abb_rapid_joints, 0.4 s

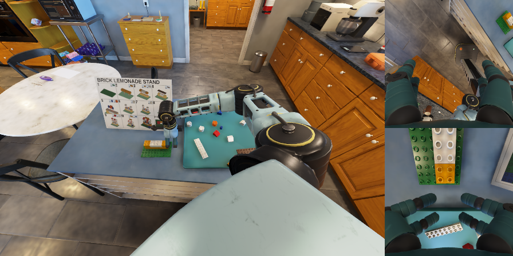R joints 61 51 -83 101 -111 78 -88, 450 -214 57, 0 0 -100, 76 -65 0, 35, tips 19 -26 110, 19 25 110, -19 24 109, -19 -24 109. L joints 2 135 27 87 139 -113 108, 355 355 564, 0 0 -100, 0 -100 0, 112, tips 19 66 131, 19 -66 131, -19 -66 131, -19 66 131. Torso joints 804. Base. Head -41 52. Camera 110 -48 646, 46 -40 -79, -66 -75 0
T_ROB_R: MoveAbsJ [60.8,50.6,-82.7,100.9,-111.0,78.4,-88.2], vmax, fine, tool0;
T_ROB_R: g_MoveTo 34.6;
T_ROB_R: Set_thumb [18.6,-25.6,109.9];
T_ROB_R: Set_index [18.6,25.2,109.7];
T_ROB_R: Set_middle [-18.6,24.1,109.2];
T_ROB_R: Set_ring [-18.6,-24.1,109.1];
T_ROB_L: MoveAbsJ [2.0,135.5,27.1,86.5,138.7,-113.2,107.9], vmax, fine, tool0;
T_ROB_L: g_MoveTo 111.7;
T_ROB_L: Set_thumb [18.6,66.1,131.1];
T_ROB_L: Set_index [18.6,-66.1,131.0];
T_ROB_L: Set_middle [-18.6,-66.1,131.0];
T_ROB_L: Set_ring [-18.6,66.1,131.1];
Set_torso [803.6];
Set_base [0.0,0.0,0.0];
Set_head [-41.4,52.4];

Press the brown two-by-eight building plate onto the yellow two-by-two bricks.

T_ROB_R: MoveAbsJ [56.6,76.6,-82.4,117.4,-109.0,71.7,-97.8], vmax, fine, tool0;
T_ROB_R: g_MoveTo 35.1;
T_ROB_R: Set_thumb [18.6,-26.0,110.0];
T_ROB_R: Set_index [18.6,25.9,110.3];
T_ROB_R: Set_middle [-18.6,24.8,109.5];
T_ROB_R: Set_ring [-18.6,-24.8,109.4];
T_ROB_L: MoveAbsJ [2.0,135.4,27.1,86.5,138.6,-113.1,107.8], vmax, fine, tool0;
Set_base [-0.1,0.0,0.0];
Set_head [-41.2,52.4];
